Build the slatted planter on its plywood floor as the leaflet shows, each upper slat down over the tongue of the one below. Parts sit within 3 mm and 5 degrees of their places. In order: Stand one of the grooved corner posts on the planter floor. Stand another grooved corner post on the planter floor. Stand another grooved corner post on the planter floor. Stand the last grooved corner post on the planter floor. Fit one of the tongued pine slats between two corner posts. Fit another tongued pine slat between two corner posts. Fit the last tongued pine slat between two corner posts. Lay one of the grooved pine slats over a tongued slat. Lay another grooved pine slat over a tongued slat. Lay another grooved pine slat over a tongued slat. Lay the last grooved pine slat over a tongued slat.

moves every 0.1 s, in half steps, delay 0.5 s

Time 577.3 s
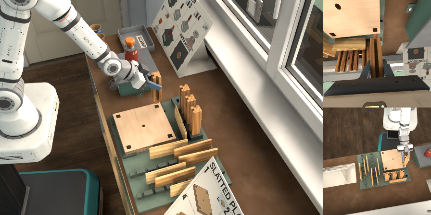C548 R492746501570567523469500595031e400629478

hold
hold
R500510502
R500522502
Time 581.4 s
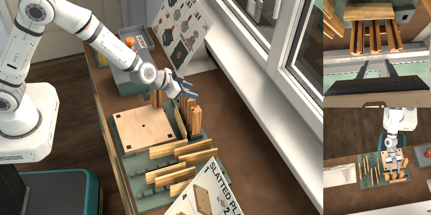C548 R524736481575562524470500595044e414636470

R502556500
R498558500
R500558500
R500550500
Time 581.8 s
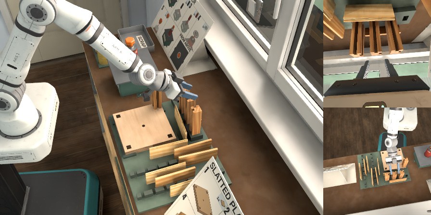C548 R524739481575562524470500595044e414636470

R500538498
R498520499
hold
hold
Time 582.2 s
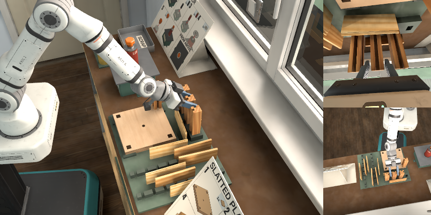C548 R524751481575562524470500595044e422641469

R500500500500500500476
R500500500
hold
hold
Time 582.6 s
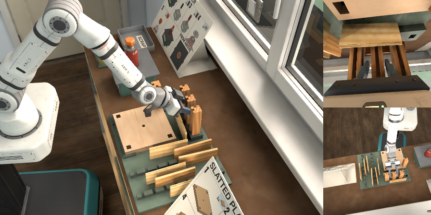C548 R524758481575562524470500595044e427646469

hold
hold
R500494500
R500472500
R500446500
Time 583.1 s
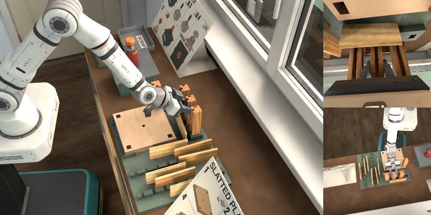C548 R524758481575562524470500595032e427646469

R498422500
R498408500
R498400499
R495398495
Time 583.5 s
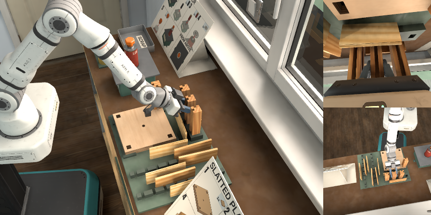C548 R524757481575562524470500595031e427645469

R489404490
R481420482
R462462464
R446508449
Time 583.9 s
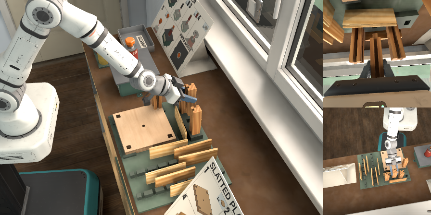C548 R524741481575562524470500595031e418638469

R441544442
R444566446
R452582454
R464586463
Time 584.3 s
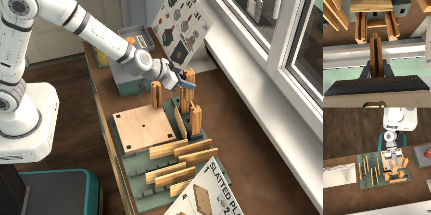C548 R521722478575561523470501595031e404631469

R478576479
R489556490
R495534497
R498516500
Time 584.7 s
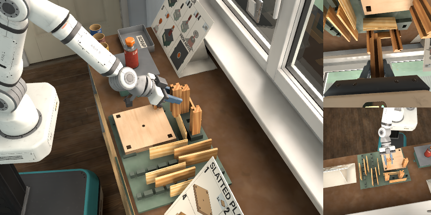C548 R509732467575561524470500595031e401629465

R500508500
R500506500
R500504500
R500502500
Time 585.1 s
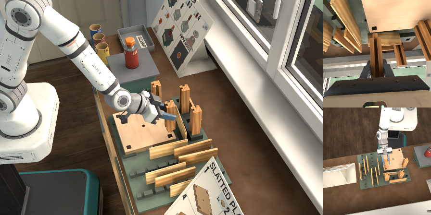C548 R505747463575562524470500595031e409633461

hold
hold
hold
R500510498
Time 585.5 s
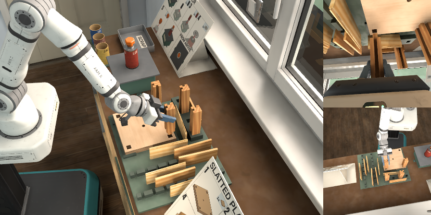C548 R505749463575562524470500595031e411635460

R500520498
R500524498
R500520500
R500520500
R500524500
R500526498
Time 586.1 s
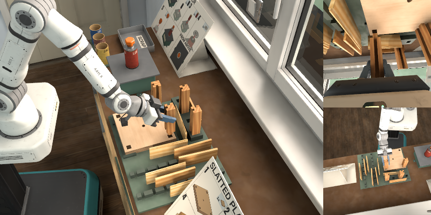C548 R505750463575562524470500595031e412635460

R498522499
R498514500
hold
hold
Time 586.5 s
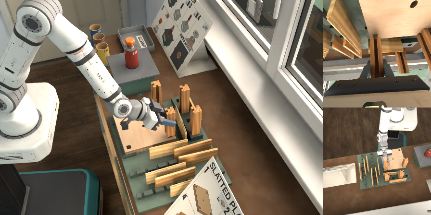C548 R505754463575562524470500595031e416638459

R500510498500500502513
hold
hold
R500508500
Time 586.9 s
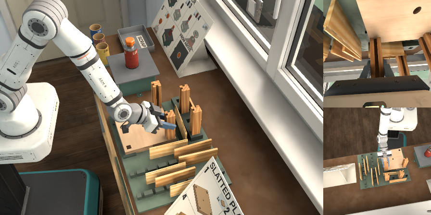C548 R505758463576561524470500595031e419640458

hold
hold
R500494500
R500470500
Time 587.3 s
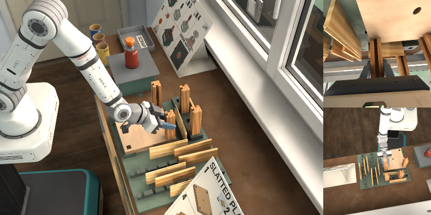C548 R504759463575562524470500595037e419640458

R498438500
R498410500
R502398501
R517408504499498504500
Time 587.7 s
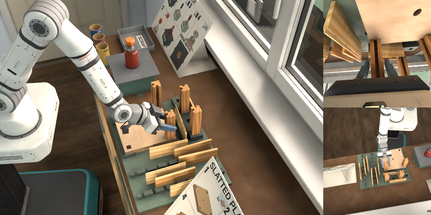C548 R505759463575562524470500595044e420640458

R533430508498498509500
R547460509497500513500
R552480512495500514500
R552494512495500514500
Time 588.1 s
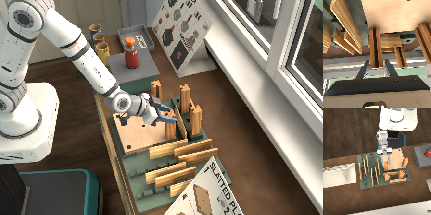C548 R505745463575562524470500595044e411634460

R550500511497500513500
R550508511497500513500
R550514511495500512500
R539522509496500509500
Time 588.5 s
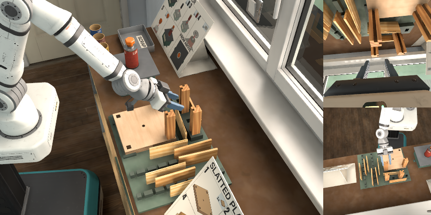C548 R512732464571567523469500595044e403630463

R526526506498500507500
R513518501
R504508501
hold
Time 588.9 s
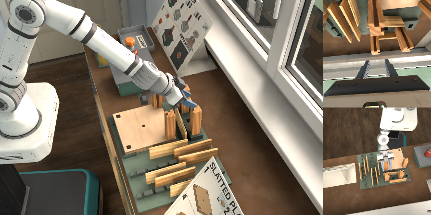C548 R523733466564574521469500595044e410634464

hold
R502514500
R504532499
R502546500
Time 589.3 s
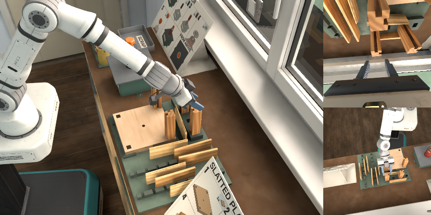C548 R528737467561576520469500595044e417638465

R500548500
R500548500
R500548500
R500540500
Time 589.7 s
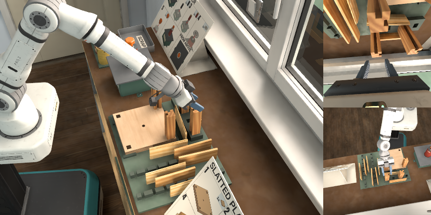C548 R528739467561576520469500595044e418639465

R500530500500502500476
R500514500
hold
R498500500
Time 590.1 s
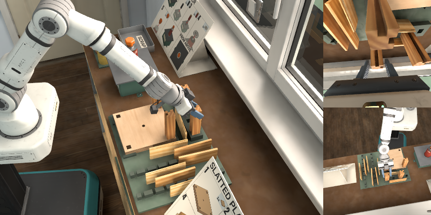C548 R529749467561577520469500595044e423642464

hold
hold
R500496500
R500474500
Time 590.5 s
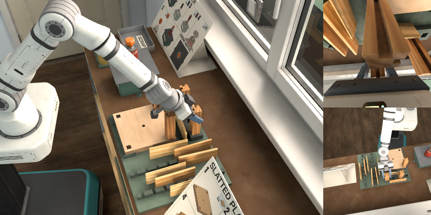C548 R529755467561577519470500595038e426645464

R500446500
R498420500499500496500
R496406499500502492500
R488396495502510489500
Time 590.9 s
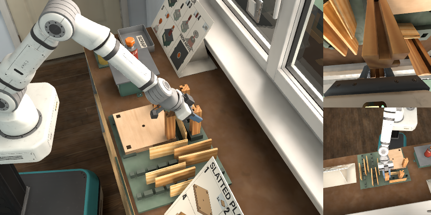C548 R529755467561577519470500595032e426645464

R479396491503520487500
R464404486506532484500
R449418484511542485500
R439438478514548488500
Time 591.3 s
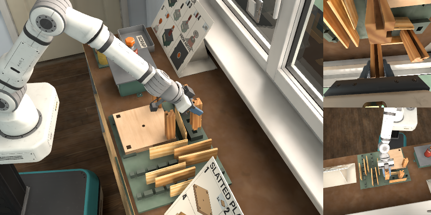C548 R529742467563575519470501595032e421641464

R435456477514548490500
R435474477515548492500
R430482476515550492500
R428492474515550492500
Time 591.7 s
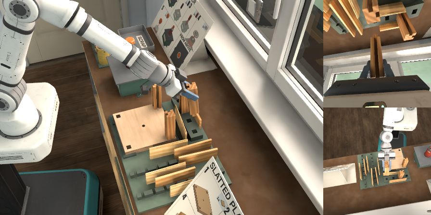C548 R523722465573568510487500599032e406631467

R426496475513550493500
R424502475513550493500
R422508476511550495500
R424518475508548498500
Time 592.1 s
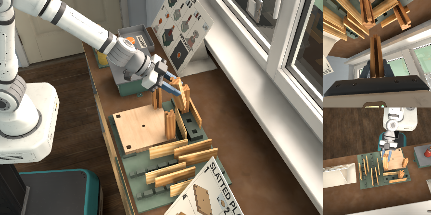C548 R509713461577563490522489597032e388625469

R424526475507548504500
R429536478507546511500
R434546481508544515500
R440558484507542519500
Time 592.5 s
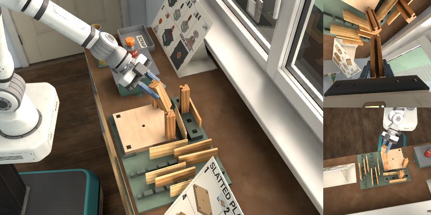C548 R493712456574560468553477581032e376622471

R447568486504538524500
R458584490503530530500
R468592493501524531500
R480580495500514525500
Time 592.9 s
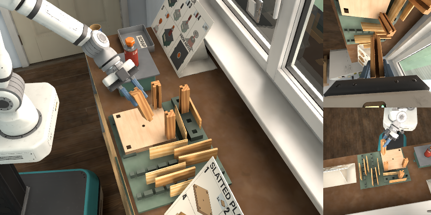C548 R477718451557564449578476558032e372622472

R489560498500506516500
R496534499500502508500
R498518500
R500508502
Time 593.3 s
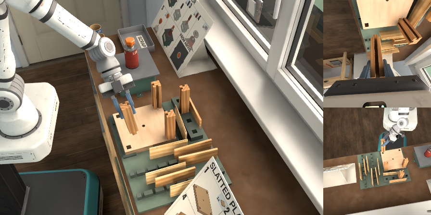C548 R467734448531574440593490535032e382623474

R500506500
R500504500
hold
hold
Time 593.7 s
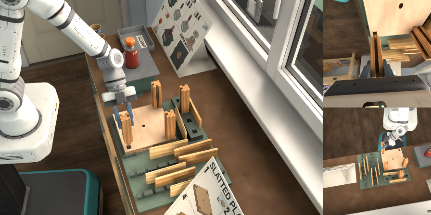C548 R465745448520576439595500530032e395627476

R500500500
hold
hold
R499508496
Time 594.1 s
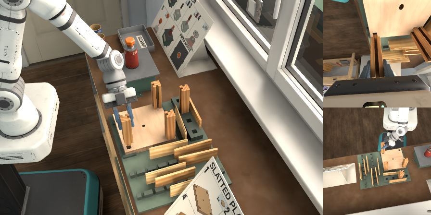C548 R465746448520576439595499531032e397628476

R499516494
R499520496
R500520498
R500522500
R500524500
R500524500
R498522500
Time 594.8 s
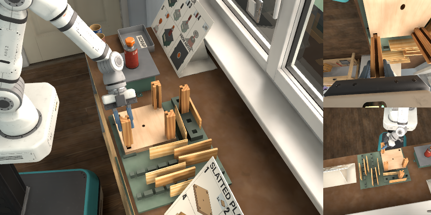C548 R464748447520576439595500531032e398628476

R500514500
hold
R500508500502500501500
hold
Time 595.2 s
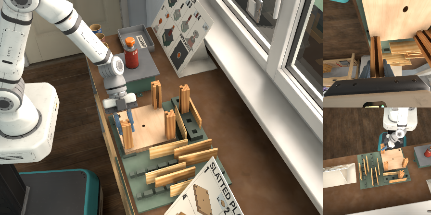C548 R465752447520576439595500531032e402630476

hold
R498508500502500501512
hold
R500504500500500500500
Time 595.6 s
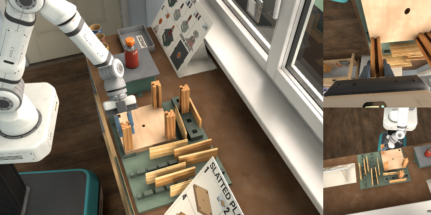C548 R465755447520576438595500531032e405631477

hold
R500494500
R500472500
R502446500
